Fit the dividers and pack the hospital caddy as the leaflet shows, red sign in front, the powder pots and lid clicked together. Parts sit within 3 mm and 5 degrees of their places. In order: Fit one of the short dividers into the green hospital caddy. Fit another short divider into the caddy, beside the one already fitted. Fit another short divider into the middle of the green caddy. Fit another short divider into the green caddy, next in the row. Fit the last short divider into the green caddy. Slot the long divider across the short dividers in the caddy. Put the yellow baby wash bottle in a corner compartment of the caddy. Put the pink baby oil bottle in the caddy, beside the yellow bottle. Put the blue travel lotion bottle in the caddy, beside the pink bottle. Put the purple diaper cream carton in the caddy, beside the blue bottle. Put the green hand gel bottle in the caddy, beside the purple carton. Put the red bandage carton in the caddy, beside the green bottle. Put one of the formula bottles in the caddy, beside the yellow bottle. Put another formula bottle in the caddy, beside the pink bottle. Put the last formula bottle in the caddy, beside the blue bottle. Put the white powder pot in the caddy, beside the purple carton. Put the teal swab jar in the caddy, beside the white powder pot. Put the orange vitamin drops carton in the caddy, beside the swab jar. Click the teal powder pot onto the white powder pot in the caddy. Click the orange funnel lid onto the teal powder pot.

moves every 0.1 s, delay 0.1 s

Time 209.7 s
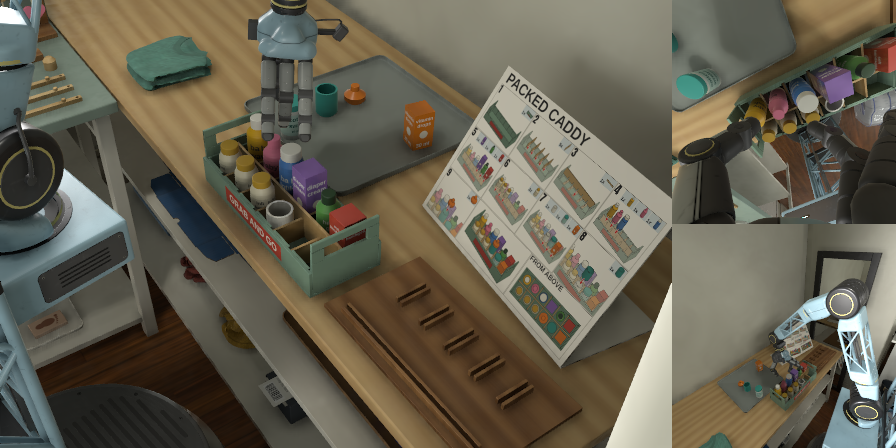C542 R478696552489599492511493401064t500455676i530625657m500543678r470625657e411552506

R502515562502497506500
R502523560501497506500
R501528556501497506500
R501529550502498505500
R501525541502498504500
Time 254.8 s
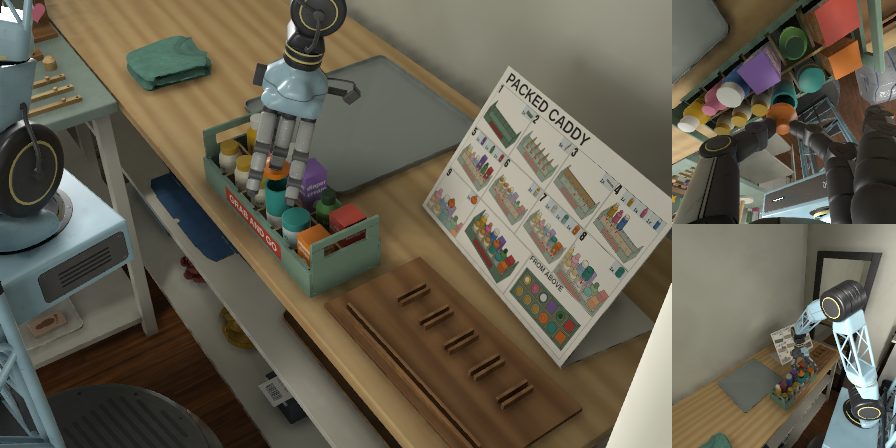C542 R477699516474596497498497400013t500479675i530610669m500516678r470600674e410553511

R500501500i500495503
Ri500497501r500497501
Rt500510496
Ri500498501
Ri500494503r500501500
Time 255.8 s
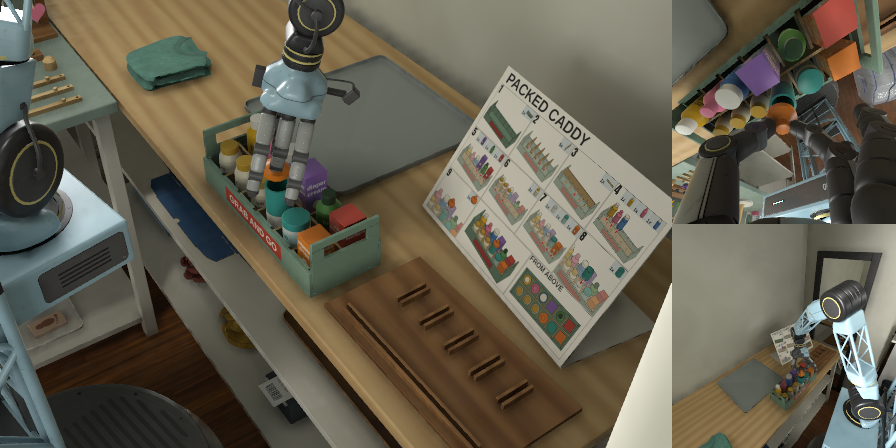C542 R477699516475597496498495400014t500478675i530598675m500516678r470594676e409553511

R499503500498500496500
R499503500
R500503500499500497500
R500503500499500497500
R499503499498500496500
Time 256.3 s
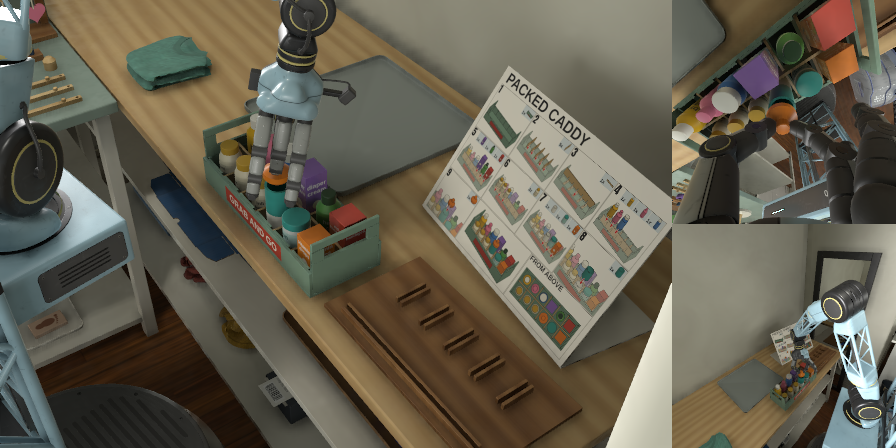C542 R477701516480598494498493400014t500478675i530597676m500516678r470594676e407553511

R499504499
R500505500499500498500e497502505
R500505500e498502506
R500505501
R500505500
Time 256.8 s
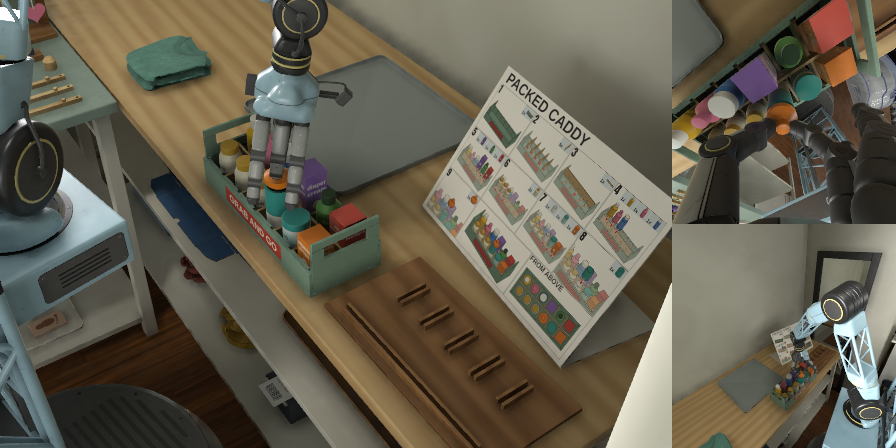C542 R477703516484598492497491400014t500478675i530596676m500516678r470594676e406553512

R501506500
R500505499
R500505499
R500500500t500512496i500499500m500482493
Rt500513495m500480491
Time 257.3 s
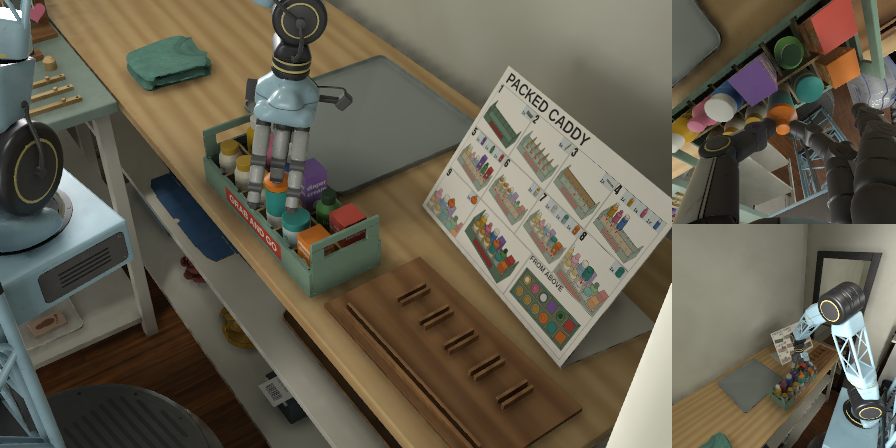C542 R477705516484598492498491400014t500478675i530596676m500516677r470594676e407554514

Ri500499500
Ri500499500
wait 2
R500502500t500511496m500484493
R500504500
R500506500
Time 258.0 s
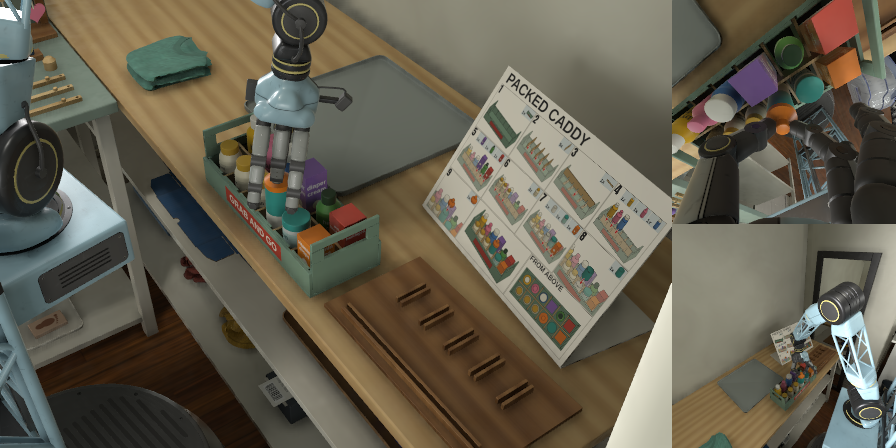C542 R477706516484598492497491400014t500478675i530594676m500516677r470594676e407554514

R500508500t500513496m500480492
Rt500510497i500502499m500483494r500502499
R499507500t500506499i500507497m500489497r500506497
R499504500t500503499i500512494m500493498r500512494
R499501500i500514493r500514492
R500498500t500504499i500512493r500513492
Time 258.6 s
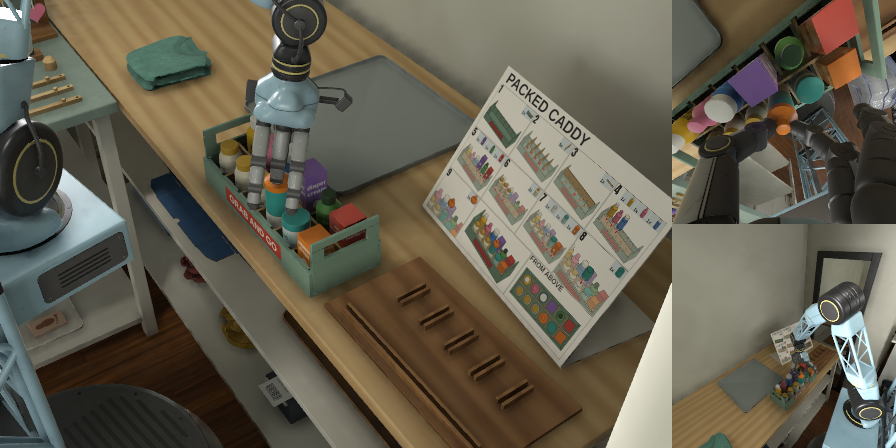C542 R477706516485598492497492400015t500479675i530600674m500517677r470600674e407554514

R500496500i500509494m500492498r500510494
R500496500t500505498m500491497
R500497500t500507498i500501499m500490497r500501500
Ri500496502m500489496r500496502
R500499500t500508498i500493504m500488496r500496503
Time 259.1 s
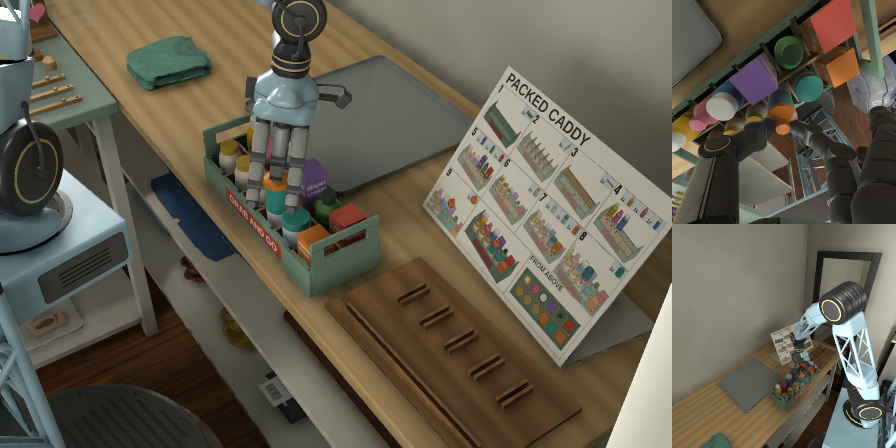C542 R477704516484598492497491400015t500478675i530613666m500516678r470614665e406554513

Rt500509497i500493504m500487495r500495503
Ri500495503m500486495r500493504
Rt500510497i500495503m500484494r500494504
Rt500511496i500495503m500483493r500493504
Ri500494503r500493504
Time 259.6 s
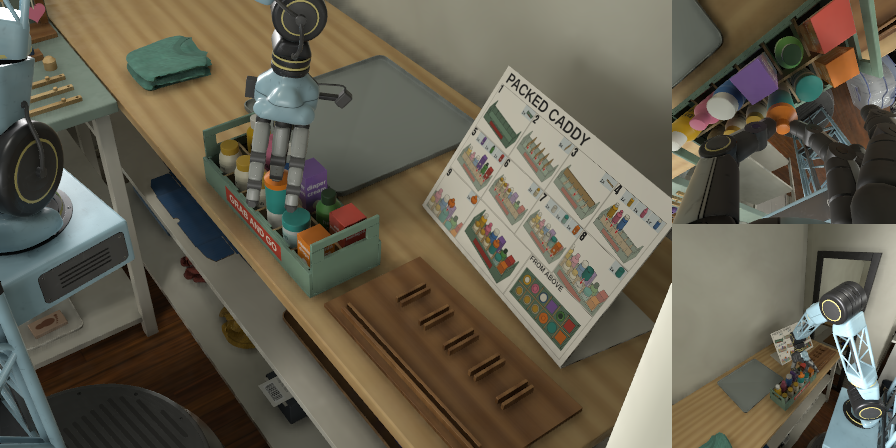C542 R477704516484598492497491400014t500478676i530605671m500516678r470606671e406553513

Ri500494503r500495502
R500501499i500494503r500496502
R499502499i500495503r500496502
R499502499500500499500r500496502
Rt500510497m500486495
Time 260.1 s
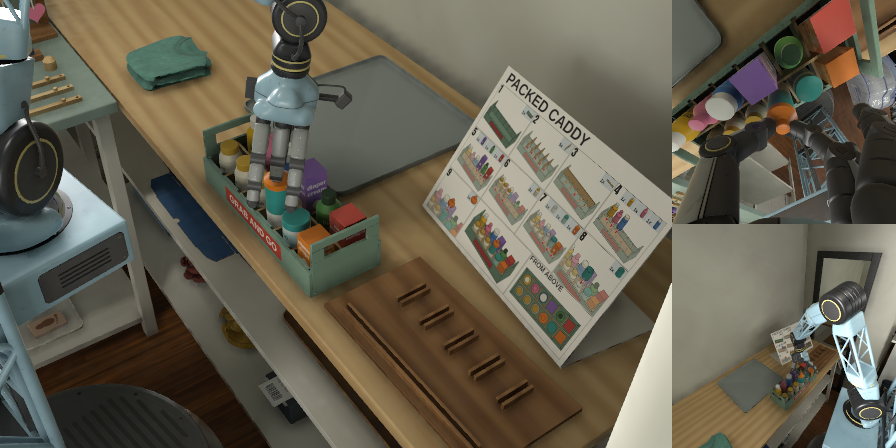C542 R477705516484598492498491400014t500478676i530597675m500516678r470598675e406554513

R500501500t500504499i500501500m500494498r500500499
R500501500t500499500i500502499m500501500r500503499
hold
Rt500499500
Rt500499500m500500499
